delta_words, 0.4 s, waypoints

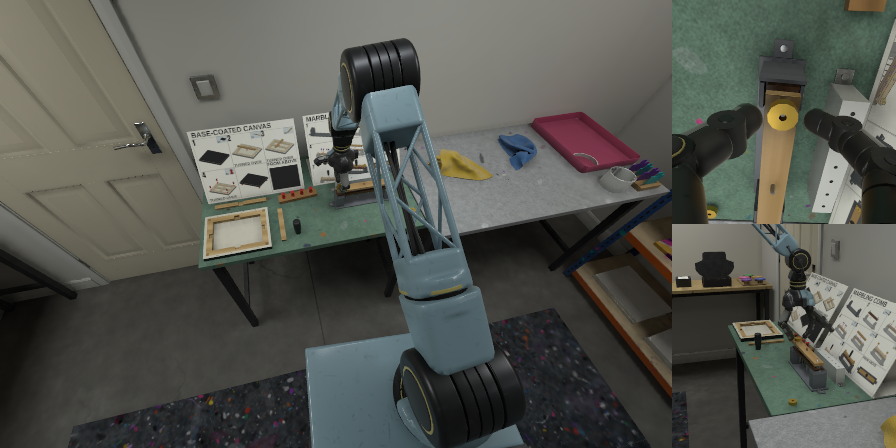R 17 832 837, -1 100 2, -27 -2 96, 34, tips 0 -30 175, 30 124 158, 0 27 178, -30 124 157. Camera 954, 0 80 60, 100 0 0

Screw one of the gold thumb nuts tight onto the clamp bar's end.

R down 3 near 1 tipaway 2 ccw 19 tipleft 1 open 1t500500500m500501500r500500500
